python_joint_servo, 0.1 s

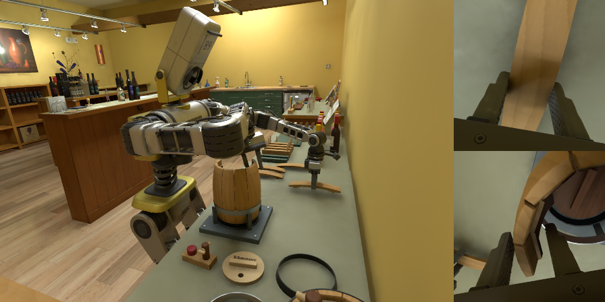R joints 96 15 -87 121 84 -88 -13, 324 25 211, 20 11 -97, -85 -47 -23, 36. L joints 70 46 -81 74 78 -81 -153, 518 306 44, 0 0 -100, -2 -100 0, 44. Torso joints 424. Base. Camera 557 -791 554, -36 88 -31, 93 37 -5
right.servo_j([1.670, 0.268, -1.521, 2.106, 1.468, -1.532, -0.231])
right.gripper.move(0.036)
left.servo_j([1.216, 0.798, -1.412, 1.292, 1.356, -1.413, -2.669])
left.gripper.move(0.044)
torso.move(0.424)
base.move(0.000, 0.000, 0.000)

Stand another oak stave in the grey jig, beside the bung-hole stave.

right.servo_j([1.673, 0.267, -1.518, 2.106, 1.471, -1.534, -0.230])
left.servo_j([1.284, 0.844, -1.418, 1.371, 1.418, -1.468, -2.620])
left.gripper.move(0.034)
torso.move(0.423)
